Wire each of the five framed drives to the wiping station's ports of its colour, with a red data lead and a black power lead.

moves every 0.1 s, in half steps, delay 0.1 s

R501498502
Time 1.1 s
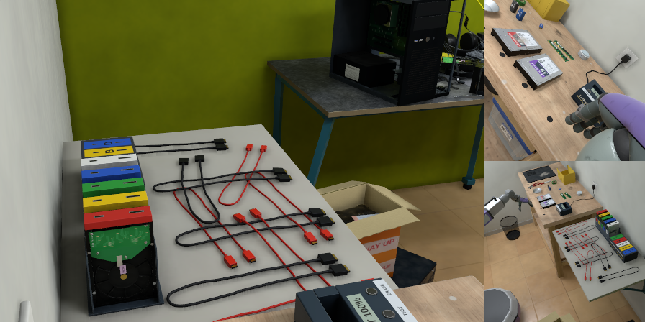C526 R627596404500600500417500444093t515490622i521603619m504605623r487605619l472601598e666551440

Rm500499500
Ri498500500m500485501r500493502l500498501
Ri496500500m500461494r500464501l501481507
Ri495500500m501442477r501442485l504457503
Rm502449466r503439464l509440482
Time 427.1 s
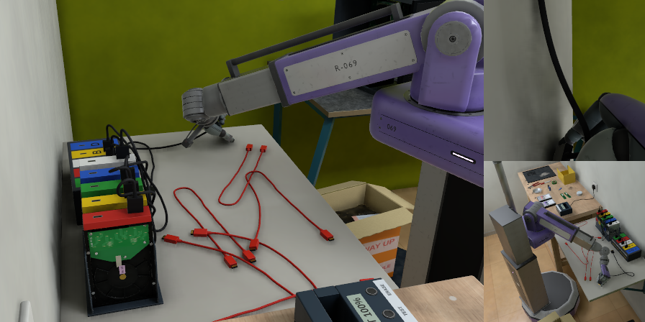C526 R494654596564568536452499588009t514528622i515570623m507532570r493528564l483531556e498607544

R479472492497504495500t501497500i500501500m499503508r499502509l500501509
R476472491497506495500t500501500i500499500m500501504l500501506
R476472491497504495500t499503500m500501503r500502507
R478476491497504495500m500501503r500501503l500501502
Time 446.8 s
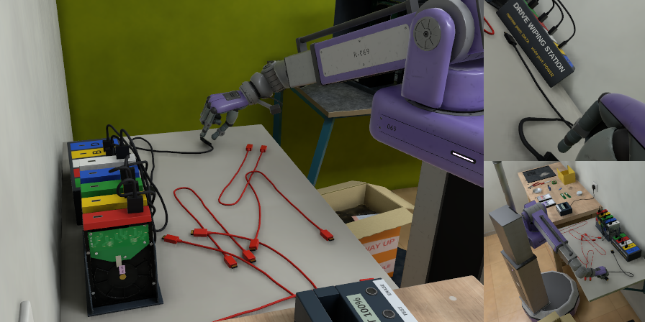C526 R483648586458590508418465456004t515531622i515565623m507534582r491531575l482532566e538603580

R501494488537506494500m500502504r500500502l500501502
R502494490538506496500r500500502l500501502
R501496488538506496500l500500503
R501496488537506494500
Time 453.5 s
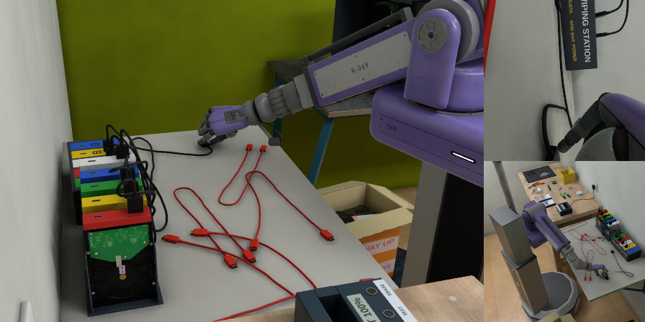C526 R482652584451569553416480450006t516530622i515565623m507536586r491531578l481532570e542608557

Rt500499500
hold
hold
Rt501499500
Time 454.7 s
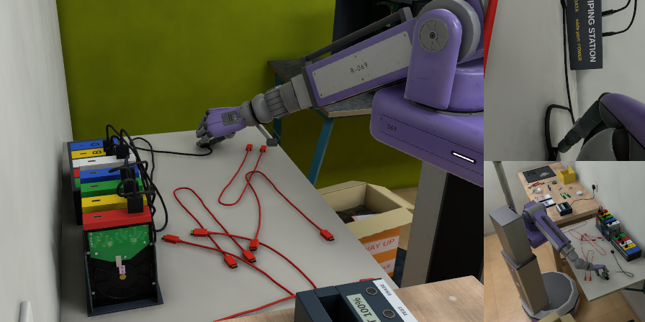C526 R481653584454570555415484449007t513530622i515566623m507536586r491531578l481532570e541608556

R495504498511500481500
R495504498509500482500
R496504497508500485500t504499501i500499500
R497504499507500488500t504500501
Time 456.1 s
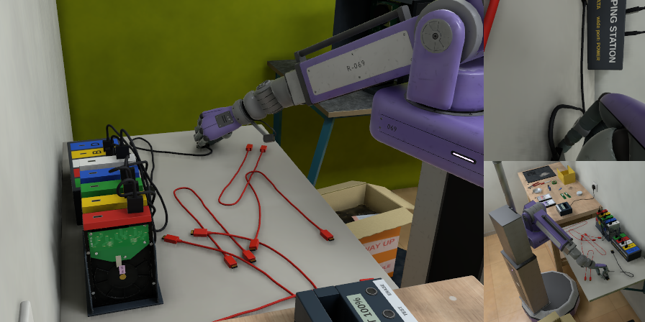C526 R481654584463570561414499449004t513531622i515565623m507535584r491531576l482531568e536604553

Rt504515495m500498496r500499496l502500496
Rm500499496r500499496l501500496
Ri502485496m500499496r500499496l501499496
Rm500499496r500499496l500499496
Rm500499496r500499496
Rt505516495m500499496r500499496l500500498
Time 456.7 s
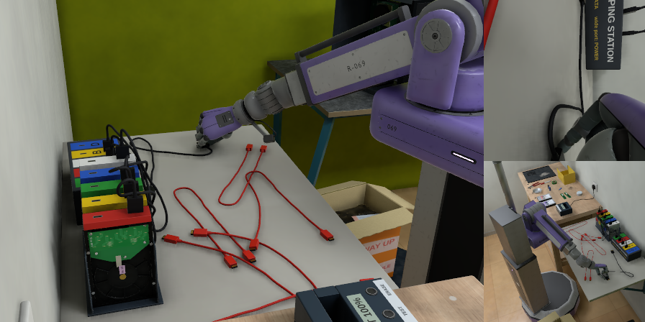C526 R481654584463571560414498449003t513531621i516564622m507532576r492529569l483530560e537605554

Rm500499496r500499496l500501498
R500500500
R500494500m500500497r500500497
R499486498
R499476498
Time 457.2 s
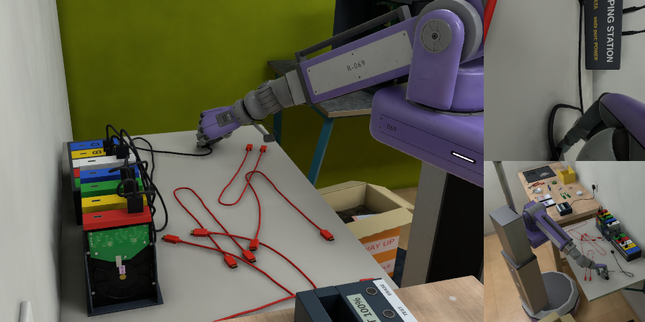C526 R481654584463571560414498449003t515531622i516564622m507532572r492528566l483531557e537604554

R499466498m500501499r500501498l501500500
R500458500
R500462500
R500476500
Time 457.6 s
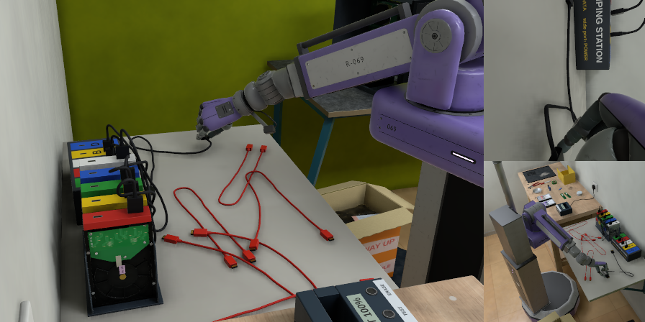C526 R480647584463571560414498449003t516531622i516564622m507533570r492529565l483531557e537599553

hold
hold
hold
R496474511t502521492i503479494r500500498
R493444523t502522492i503478494
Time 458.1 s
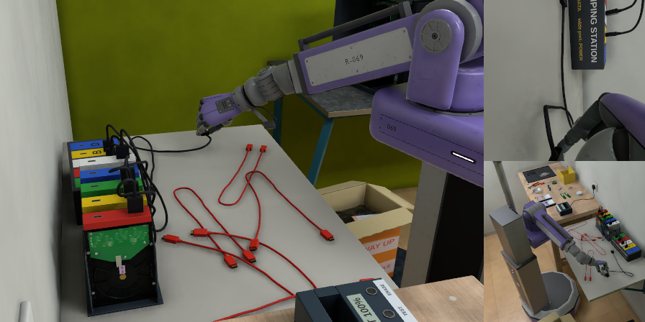C526 R480645584463571560414498449003t516531622i516564622m507533570r492529565l483531556e537597553

R492418535t502522491
R491408537i504477493
R490400540
R488396541501500502500
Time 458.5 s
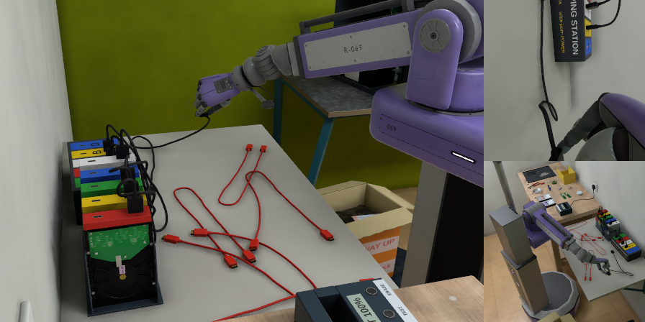C526 R479632589463571560414498449003t516531622i516564622m507533570r492529565l484531556e536586558

R489394538
R489394534
R492394530
R493392528
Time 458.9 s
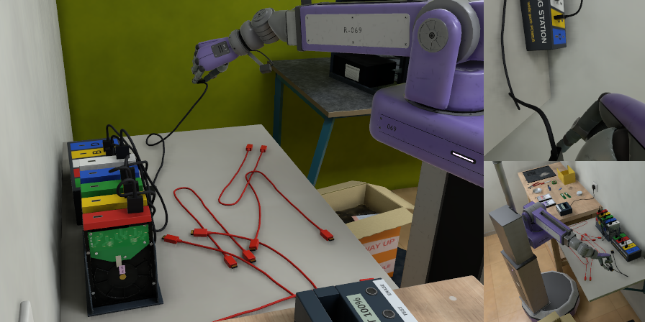C526 R477611597463571560414498449003t516531622i517564623m507533570r492529565l484531556e534570564

R495392522
R496390520
R497390512
R497388508
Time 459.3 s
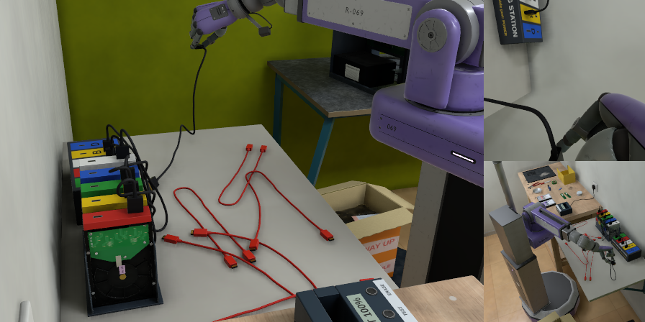C526 R476590602463571560414498449003t515531622i517564623m507533570r492529565l484531556e533553569

R500388500
R502388495
R503388488
R503390483
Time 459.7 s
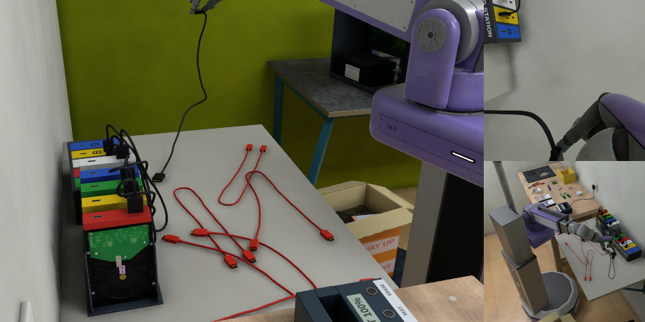C526 R476571603463571560414498449002t515531622i517564623m507533570r492529565l484531556e533535570

R505392478
R506392475
R508392470
R509394467
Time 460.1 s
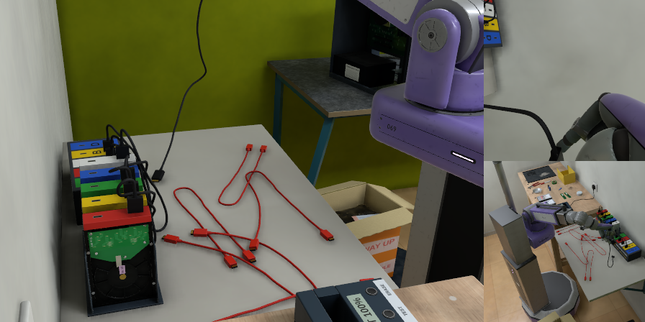C526 R477546599463571560414498449002t515531622i517564623m507533570r492529565l484531556e533517567

R510394464
R509396463
R510396460
R511398457
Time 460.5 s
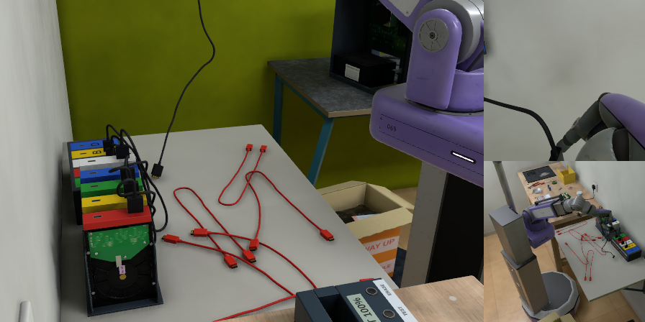C526 R479526593463571560414498449002t515531622i517564623m507533570r492529565l484531556e535500562

R511400457
R511402457
R510412460500498500500
R510426464
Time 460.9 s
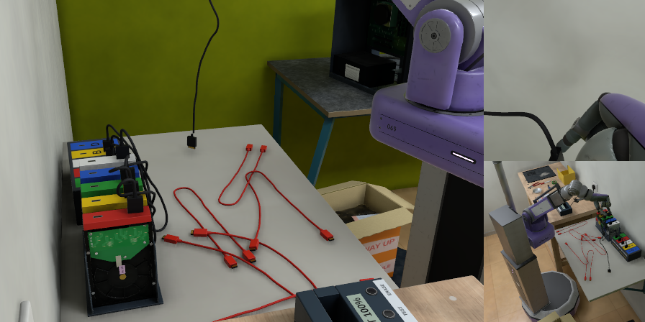C526 R481505584463571560414498449002t515531622i517564623m507533570r492529565l484531556e536484556

R508440474
R506454480
R503474488
hold
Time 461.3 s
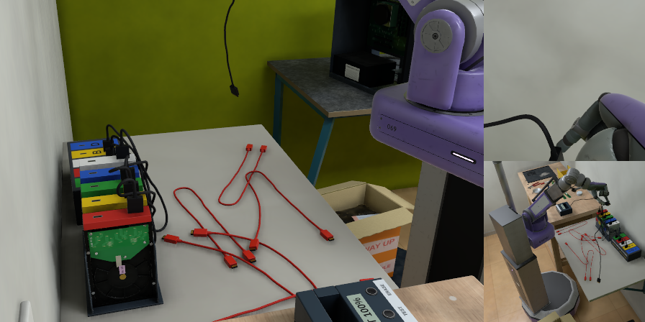C526 R483493579462571560414498449002t515531622i517564623m507533570r492529565l484531556e537473552

R499498498
Rt504521492
hold
hold
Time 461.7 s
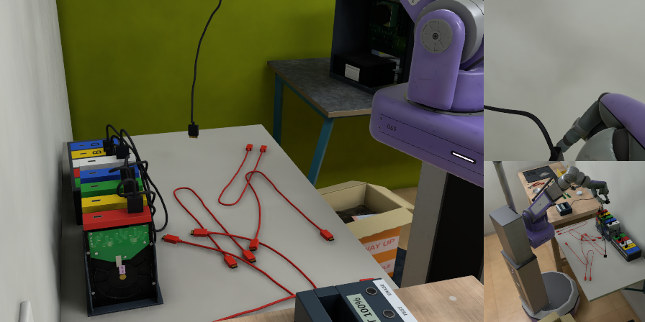C526 R483492578462571560414498449003t515531622i517564623m507533570r492529565l484531556e537472551

hold
hold
hold
hold
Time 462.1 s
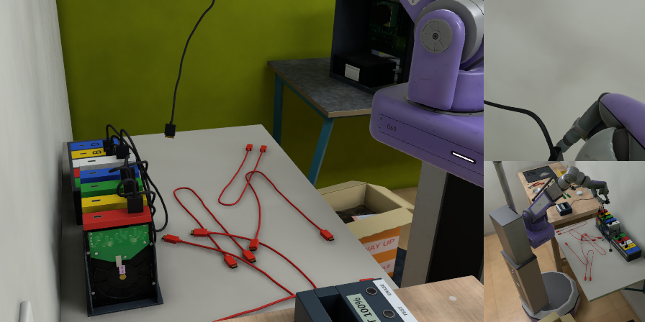C526 R483492578462571560414498449003t516531622i517564623m507533570r492529565l484531556e537472552

hold
hold
hold
hold
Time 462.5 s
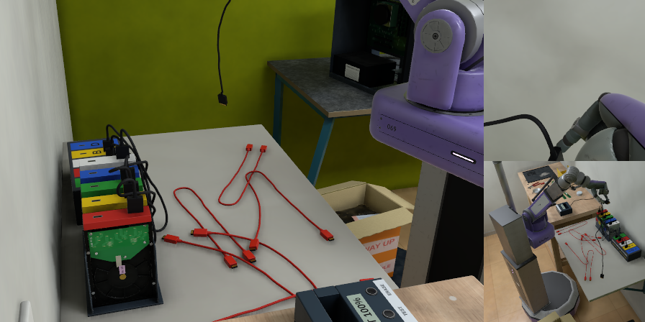C526 R483492578462571560414498449003t516531622i517564623m507533570r492529565l484531556e537472552

hold
hold
hold
hold
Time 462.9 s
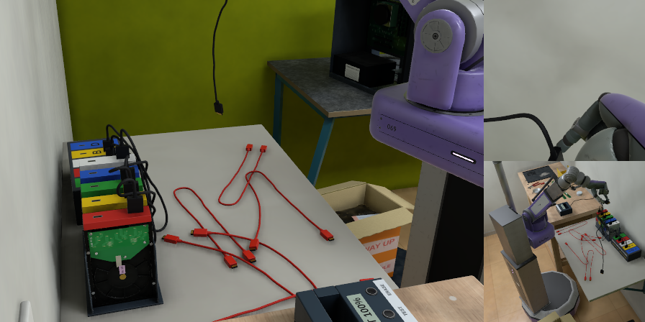C526 R483492578462571560414498449003t516531622i517564623m507533570r492529565l484531556e537472552

hold
hold
hold
hold
